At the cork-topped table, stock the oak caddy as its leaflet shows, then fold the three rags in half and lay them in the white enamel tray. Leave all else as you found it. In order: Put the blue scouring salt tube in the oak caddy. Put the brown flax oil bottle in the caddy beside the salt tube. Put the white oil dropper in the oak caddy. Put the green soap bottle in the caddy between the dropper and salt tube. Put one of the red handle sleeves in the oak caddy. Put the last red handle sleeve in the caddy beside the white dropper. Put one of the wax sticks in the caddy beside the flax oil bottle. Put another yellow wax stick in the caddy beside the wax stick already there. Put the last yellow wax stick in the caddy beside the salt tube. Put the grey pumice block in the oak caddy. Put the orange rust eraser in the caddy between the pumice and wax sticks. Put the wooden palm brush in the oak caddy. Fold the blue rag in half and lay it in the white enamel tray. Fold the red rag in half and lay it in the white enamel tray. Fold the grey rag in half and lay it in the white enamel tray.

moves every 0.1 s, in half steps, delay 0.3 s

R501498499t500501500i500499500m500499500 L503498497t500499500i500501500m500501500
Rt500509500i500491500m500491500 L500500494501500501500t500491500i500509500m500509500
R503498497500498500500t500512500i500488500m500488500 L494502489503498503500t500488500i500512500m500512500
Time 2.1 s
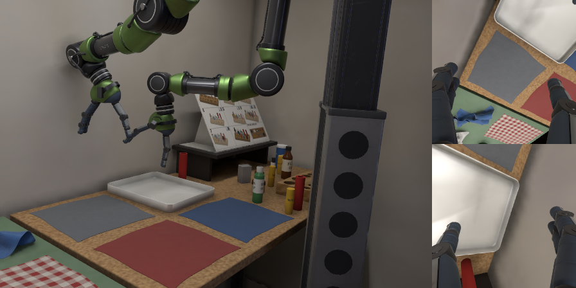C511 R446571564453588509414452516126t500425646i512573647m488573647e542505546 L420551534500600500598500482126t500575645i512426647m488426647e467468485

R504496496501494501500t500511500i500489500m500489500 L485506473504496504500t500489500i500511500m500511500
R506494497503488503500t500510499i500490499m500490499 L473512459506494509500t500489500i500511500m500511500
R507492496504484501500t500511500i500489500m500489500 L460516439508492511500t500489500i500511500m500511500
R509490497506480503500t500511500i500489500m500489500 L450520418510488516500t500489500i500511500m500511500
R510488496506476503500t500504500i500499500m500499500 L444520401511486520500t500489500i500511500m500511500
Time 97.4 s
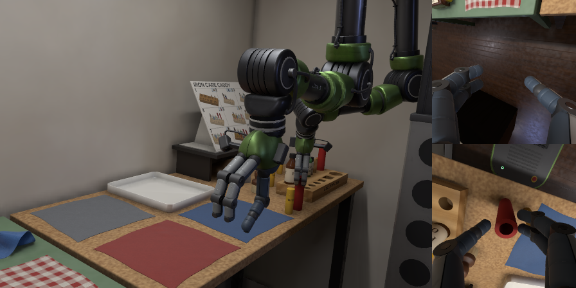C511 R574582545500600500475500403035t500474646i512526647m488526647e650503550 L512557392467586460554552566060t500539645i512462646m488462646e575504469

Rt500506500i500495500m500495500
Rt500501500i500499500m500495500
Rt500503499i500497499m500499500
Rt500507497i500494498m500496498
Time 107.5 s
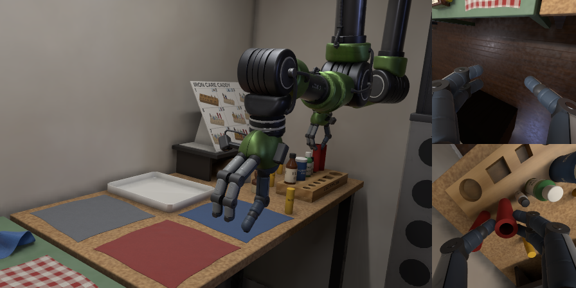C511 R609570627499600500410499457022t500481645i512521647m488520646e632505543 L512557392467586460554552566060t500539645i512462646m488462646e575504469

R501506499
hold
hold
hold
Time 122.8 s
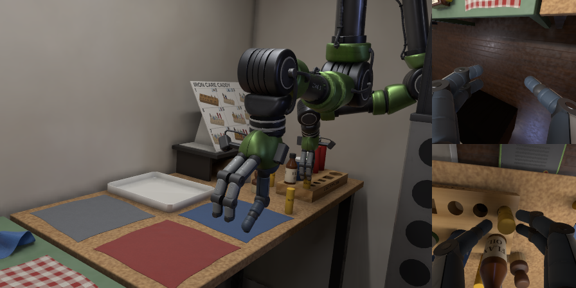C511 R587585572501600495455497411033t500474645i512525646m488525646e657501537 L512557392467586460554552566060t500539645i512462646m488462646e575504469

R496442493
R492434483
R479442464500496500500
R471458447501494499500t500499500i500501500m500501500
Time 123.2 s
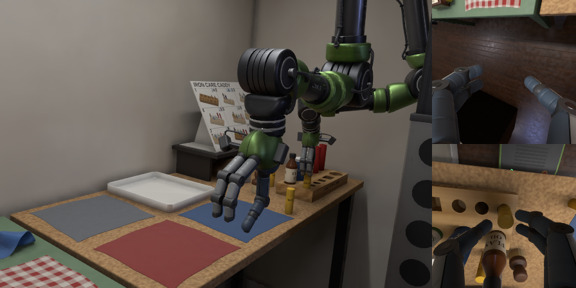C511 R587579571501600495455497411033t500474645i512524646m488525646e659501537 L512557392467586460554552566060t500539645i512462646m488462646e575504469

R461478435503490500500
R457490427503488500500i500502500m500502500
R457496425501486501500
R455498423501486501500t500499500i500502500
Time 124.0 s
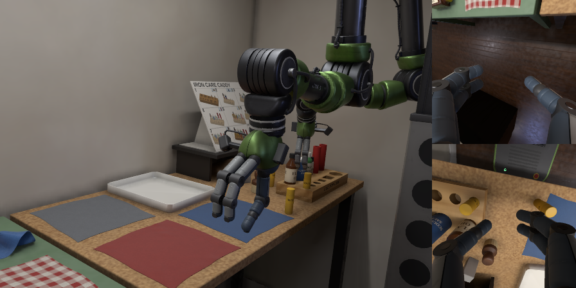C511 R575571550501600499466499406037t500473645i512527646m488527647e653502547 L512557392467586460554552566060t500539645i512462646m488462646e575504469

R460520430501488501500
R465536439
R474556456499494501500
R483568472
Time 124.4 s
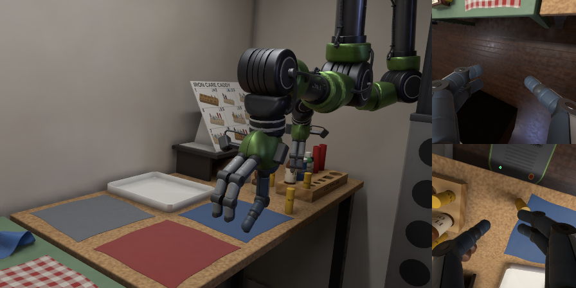C511 R568572540501600501473501404039t500471645i512528646m488527647e644504549 L512557392467586460554552566060t500539645i512462646m488462646e575504469

R494570486
R499562496
R503546500
R501530501
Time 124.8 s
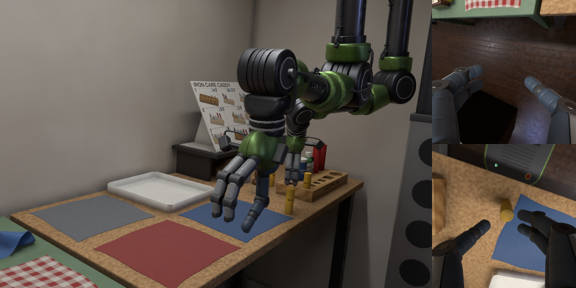C511 R565582534500600500475500403039t500471645i512528646m488527647e638505547 L512557392467586460554552566060t500539645i512462646m488462646e575504469

hold
hold
hold
Rt500503500i500496500m500496500
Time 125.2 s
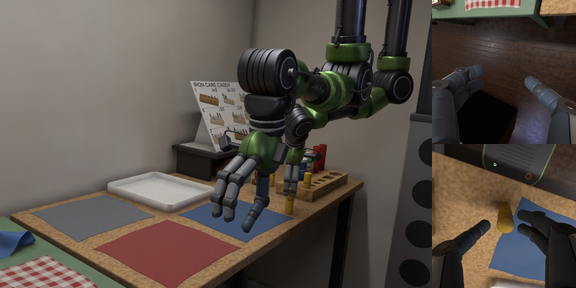C511 R565589534500600500475500403039t500471645i512528646m488527647e636505546 L512557392467586460554552566060t500539645i512462646m488462646e575504469

R503500500t500504500i500495500m500495500
Rt500504500m500495500
Rt500504500i500495500m500495500
Rt500504500i500495500m500495500
Rt500504500i500495500m500495500
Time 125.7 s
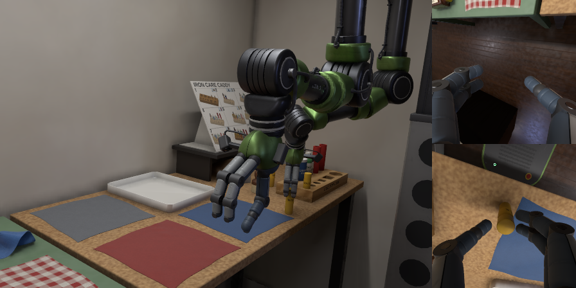C511 R565589534500600500475500403032t500475645i512523646m488523647e636505546 L512557392467586460554552566060t500539645i512462646m488462646e575504469

Rt500504500i500495500m500495500
Rt500504500i500495500m500495500
Rt500504500i500495500m500495500
Rt500499500i500498500m500495500
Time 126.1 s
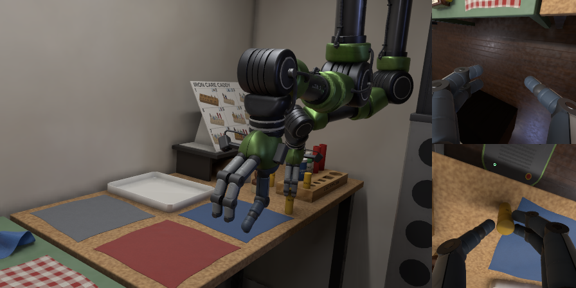C511 R565589534500600500475500403021t500479645i512518646m488518647e636505546 L512557392467586460554552566060t500539645i512462646m488462646e575504469

Rt500503499i500498499m500498499
Rt500508497i500495498m500495498
Rt500512496i500493497m500494497
Rm500493497
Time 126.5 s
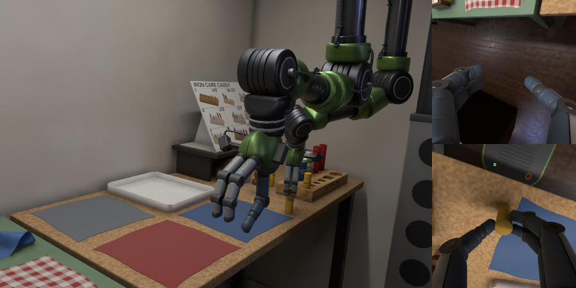C511 R565589534500600500475500403018t500479645i512516647m488515647e636505546 L512557392467586460554552566060t500539645i512462646m488462646e575504469

Ri500492497m500492497
hold
hold
R500494500
R500486500
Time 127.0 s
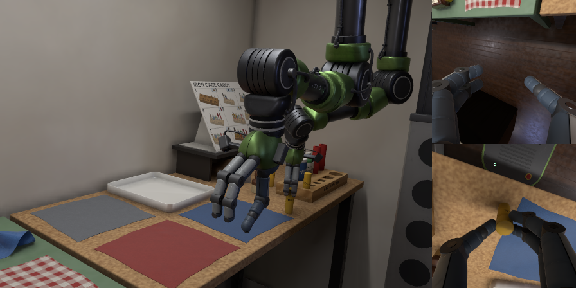C511 R565589534500600500475500403016t500482645i512515646m488515646e636505546 L512557392467586460554552566060t500539645i512462646m488462646e575504469

R501470499500502500500
R503454500500504500500
R503436500500506500500
R504422504500508500500
R510414513500510500500
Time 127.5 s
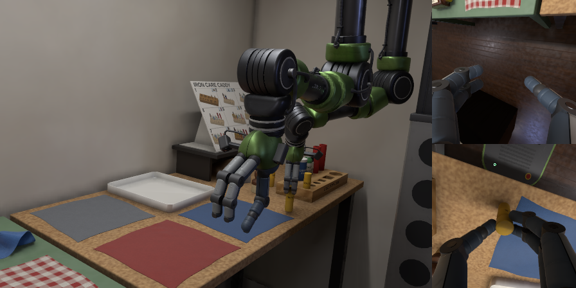C511 R565585534500600500474500403016t500482645i512515646m488515646e637505547 L512557392467586460554552566060t500539645i512462646m488462646e575504469

R517414526500512500500
R527424541500514500500
R533438557500514500500
R542454568499516499500
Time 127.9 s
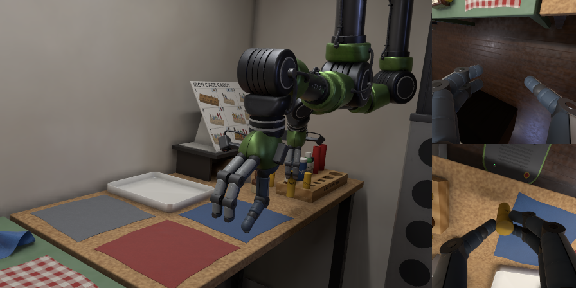C511 R566572535500600500469500405016t500482645i512515646m488515646e641505548 L512557392467586460554552566060t500539645i512462646m488462646e575504469

R546466573500516497500
R549474575501516499500
R550480577501514499500
R552482578501514499500
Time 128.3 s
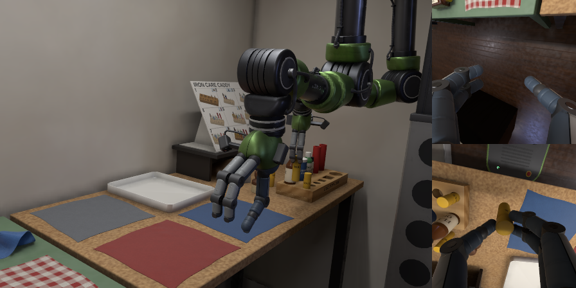C511 R571563545500600499461499408016t500482645i512515646m488515646e649503548 L512557392467586460554552566060t500539645i512462646m488462646e575504469

R552484578500514500500
R552486578501514499500
R553490580503514500500
R553492580503512500500
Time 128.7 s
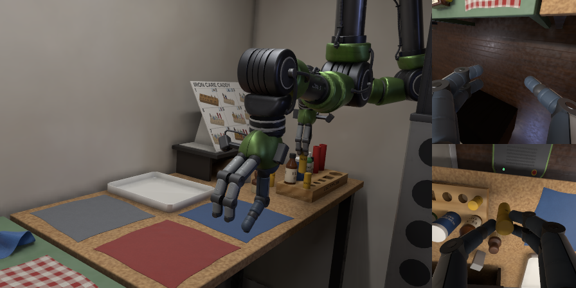C511 R579560558501600499454499411016t500482645i512515646m488515646e657502545 L512557392467586460554552566060t500539645i512462646m488462646e575504469

R554498575501512499500
R550512571500512500500
R546530564501514499500
R534556546501512499500
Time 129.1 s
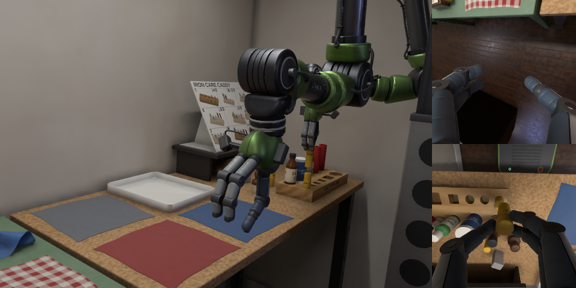C511 R588559571501600499448499415016t500482645i512515646m488515646e662500537 L512557392467586460554552566060t500539645i512462646m488462646e575504469

R520572526503512500500
R508576511
R503566503501506501500
R501550501500504500500
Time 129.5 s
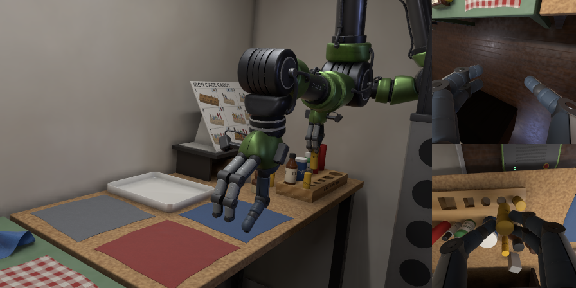C511 R594567580501600498441499419016t500482645i512515646m488515646e661499531 L512557392467586460554552566060t500539645i512462646m488462646e575504469

R501532499
R500518500
hold
hold
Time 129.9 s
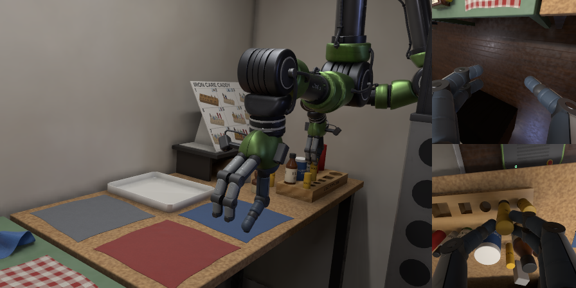C511 R594575580501600499439499421016t500482645i512515646m488515646e659500531 L512557392467586460554552566060t500539645i512462646m488462646e575504469

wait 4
R503502500
hold
R503504500
R501506501
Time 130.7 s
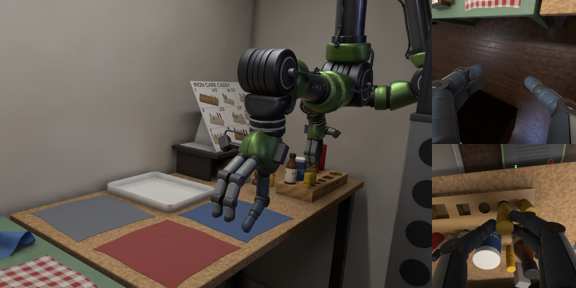C511 R594576580501600499439499421016t500482645i512515646m488515646e658500532 L512557392467586460554552566060t500539645i512462646m488462646e575504469

R501508501
R500510500
R500510500
R500512500
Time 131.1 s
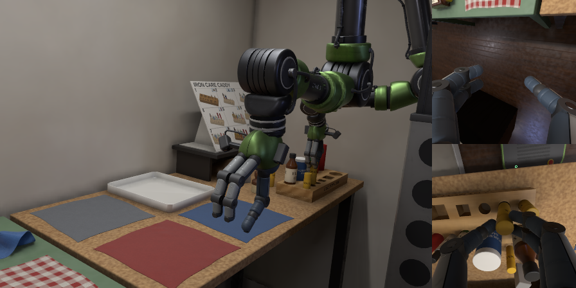C511 R594577580501600499439499421016t500482645i512515646m488515646e658500531 L512557392467586460554552566060t500539645i512462646m488462646e575504469

R500512500
R501514499
R501514499
R501514499
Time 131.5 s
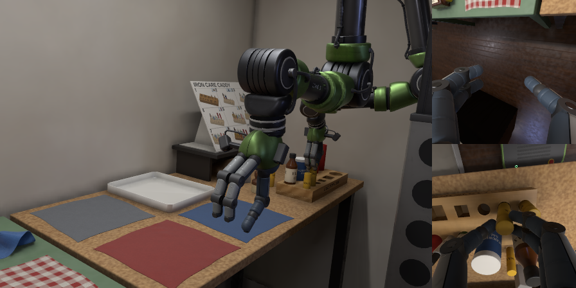C511 R594579580501600499439499421016t500482645i512515646m488515646e658500532 L512557392467586460554552566060t500539645i512462646m488462646e575504469

R501512501
R501512501
R501512501
R500514500
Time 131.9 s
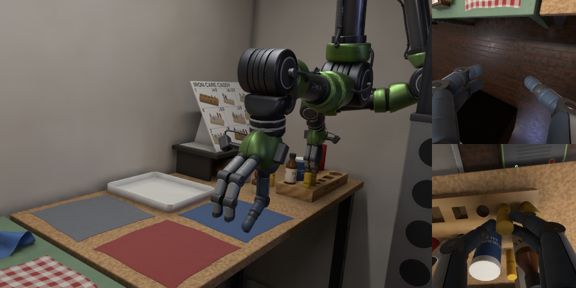C511 R594581580501600499439499421016t500482645i512515646m488515646e657501532 L512557392467586460554552566060t500539645i512462646m488462646e575504469

R501512499
R501512499
R501508499
R500506500
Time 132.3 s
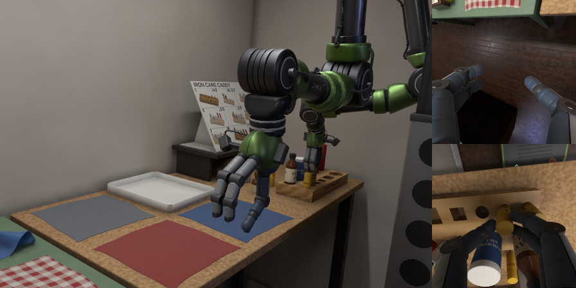C511 R594584580501600499439499421016t500482645i512515646m488515646e657501532 L512557392467586460554552566060t500539645i512462646m488462646e575504469

R500506500
R500506500
hold
hold
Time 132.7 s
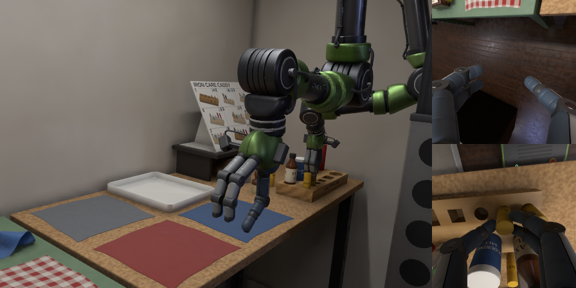C511 R594585580501600499439499421016t500482645i512515646m488515646e656501532 L512557392467586460554552566060t500539645i512462646m488462646e575504469

hold
R501502501t500504499i500496499m500495499
R503502503t500499500i500499500m500499500
Rt500498500i500502500m500502500
R503502503t500498500i500503500m500503500
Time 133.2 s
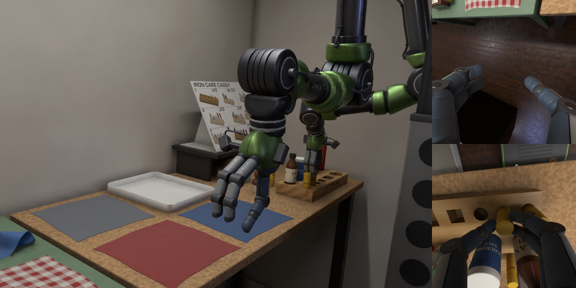C511 R594585580501600499439499421016t500482645i512515646m488515647e656501532 L512557392467586460554552566060t500539645i512462646m488462646e575504469

Rt500498500i500504500m500504500
Rt500498500
Rt500499500
Rt500501500
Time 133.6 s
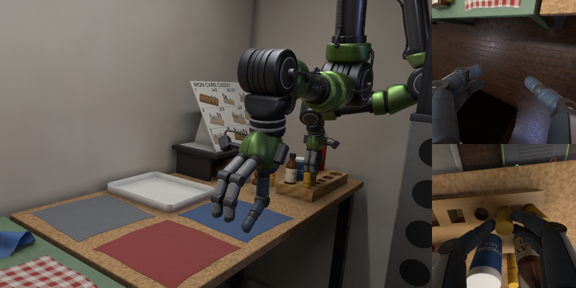C511 R594586581501600499439499421021t500479645i512518646m488518647e656501532 L512557392467586460554552566060t500539645i512462646m488462646e575504469

hold
hold
R501494499
R501486499
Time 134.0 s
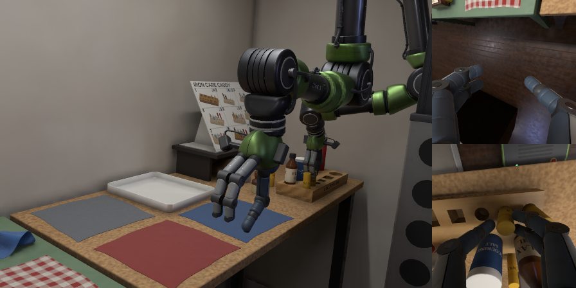C511 R594586581501600499439499421023t500479645i512520646m488519647e656501532 L512557392467586460554552566060t500539645i512462646m488462646e575504469

R501470499
R503456500
R501436501i500501500m500502500
R501422501t500499500
R497412503t500498500i500501500
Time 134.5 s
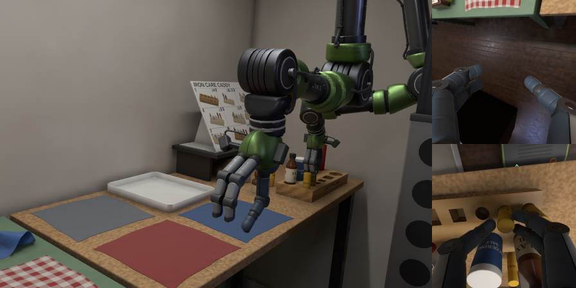C511 R594583581501600499439499421023t500479645i512520647m488519647e657501532 L512557392467586460554552566060t500539645i512462646m488462646e575504469

R491410506t500497501i500502500m500502500
R479416515
R463430528t500498500i500503500m500502500
R444452541i500502500
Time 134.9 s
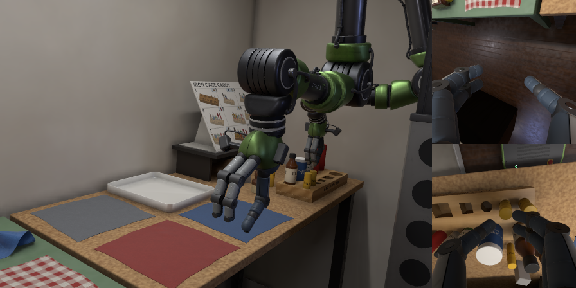C511 R594568581501600499439499421026t500478645i512521647m488521647e659500531 L512557392467586460554552566060t500539645i512462646m488462646e575504469

R433472549501498501500t500498500i500502500m500502500
R426486553t500498500m500502500
R425494554t500497500i500502500m500503500
R425498554
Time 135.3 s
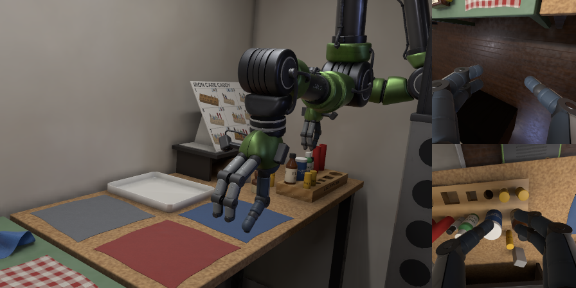C511 R588560585501600499439499421030t500476645i512523647m488523647e652502534 L512557392467586460554552566060t500539645i512462646m488462646e575504469

R425500554t500498500i500503500m500502500
R427506555501498501500i500502500
R429516553t500498500i500502500m500502500
R440536545
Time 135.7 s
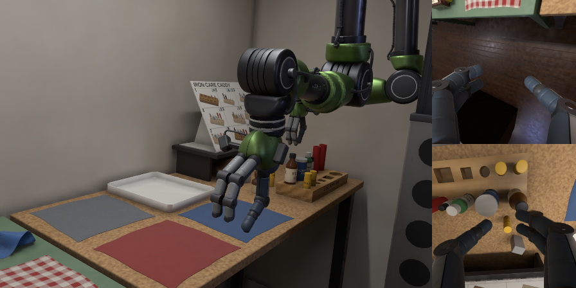C511 R575559594500600499440499420035t500473645i512525647m488526647e639505540 L512557392467586460554552566060t500539645i512462646m488462646e575504469

R453556535i500501500
R473576521
R487586510
R497590503501500501500
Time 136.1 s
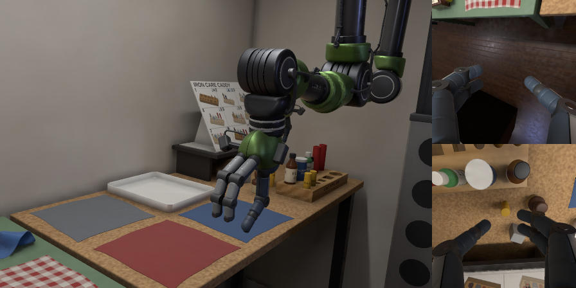C511 R564562602500600499441500420039t500471645i512527647m488528647e627505546 L512557392467586460554552566060t500539645i512462646m488462646e575504469

R500590500
R501580499
R501566499
R503548497
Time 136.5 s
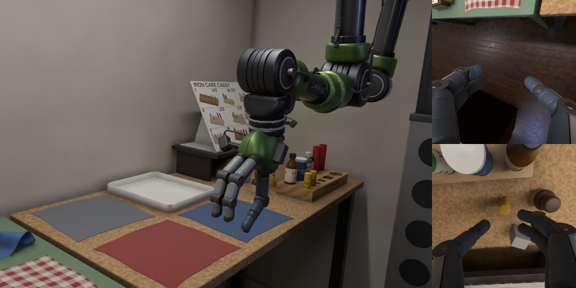C511 R561576604500600499441500420040t500471645i512528647m488528647e624505548 L512557392467586460554552566060t500539645i512462646m488462646e575504469

R501532499
R503516500
R503506500
hold
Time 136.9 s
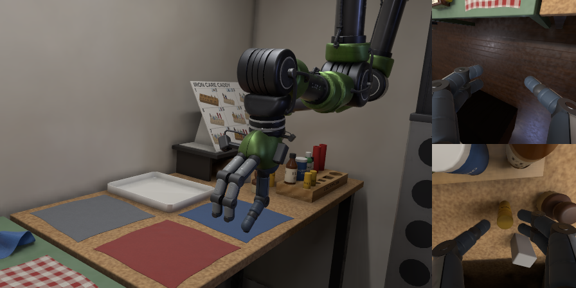C511 R561588604500600500441500420040t500471645i512528647m488528647e622505550 L512557392467586460554552566060t500539645i512462646m488462646e575504469

Rt500504500i500496500m500495500
Rt500505500i500495500m500494500
Ri500495500m500494500
Rt500505500i500495500m500494500
